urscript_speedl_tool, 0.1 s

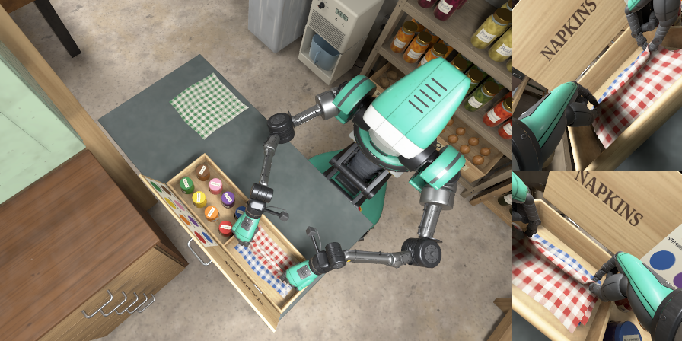R 32 1204 205, 6 98 -17, -57 -11 -81, 0, tips 16 39 124, 17 54 125, 6 44 67, -10 42 59, -21 41 53. L 178 1209 87, -9 99 -5, 88 11 47, 0, tips 16 -53 121, 16 -67 124, 6 -45 63, -10 -43 56, -22 -42 51. Base. Camera 1264, 4 93 37, 100 -5 0

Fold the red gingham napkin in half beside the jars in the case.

speedl(in_tool([-0.002, 0.016, 0.017, 0.00, 0.00, 0.00]), a=5) # right
rq_move(255) # right
set_thumb([0.000, 0.000, 0.000]) # right
set_index([0.000, 0.000, 0.000]) # right
set_middle([0.000, 0.000, 0.000]) # right
set_ring([0.000, 0.000, 0.000]) # right
set_little([0.000, 0.000, 0.000]) # right
speedl(in_tool([-0.007, -0.018, 0.018, 0.00, 0.00, 0.00]), a=5) # left
rq_move(255) # left
set_thumb([0.000, 0.000, 0.000]) # left
set_index([0.000, 0.000, 0.000]) # left
set_middle([0.000, 0.000, 0.000]) # left
set_ring([0.000, 0.000, 0.000]) # left
set_little([0.000, 0.000, 0.000]) # left
set_base([0.000, 0.000, 0.00])
